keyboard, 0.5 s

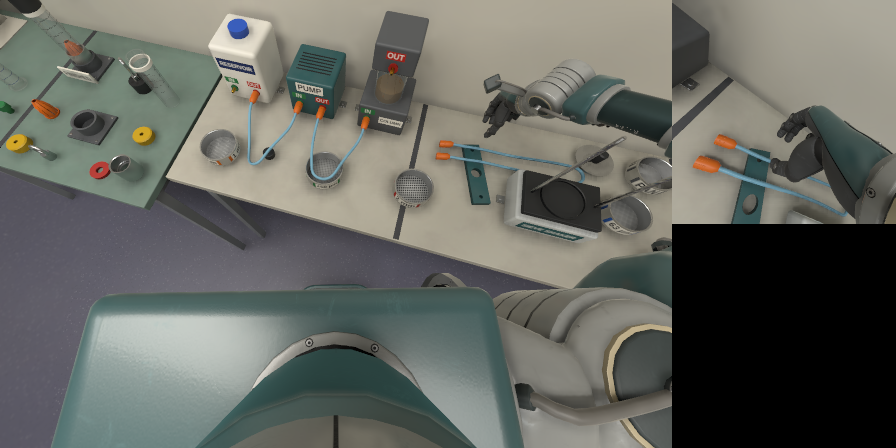R 406 543 452, -1 100 -6, 29 6 95, 34, tips 15 22 124, 24 72 126, 6 71 125, -10 40 66, -21 39 60. Base. Camera 643, 0 95 31, 100 0 0

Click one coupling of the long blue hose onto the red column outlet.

> a57 f28 w5 i6 q10 j5
